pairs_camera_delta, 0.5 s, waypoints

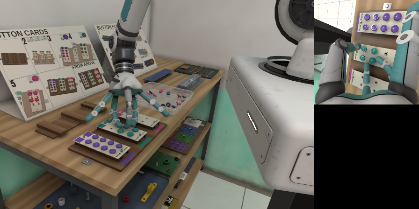R -90 53 695, 8 98 -17, -26 18 95, 54, tips 0 -35 147, 111 -36 131, 20 28 146, -21 28 146, -113 -37 129. Base. Camera 393, 8 -91 -41

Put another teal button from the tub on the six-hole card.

position x=+2 y=-8 z=-6 grip=+5 thumb thumb_x=+0 thumb_y=-2 thumb_z=+0 index index_x=+2 index_y=-1 index_z=-2 middle middle_x=+3 middle_y=+3 middle_z=+0 ring ring_x=-1 ring_y=+2 ring_z=+0 little little_x=+0 little_y=+0 little_z=+0
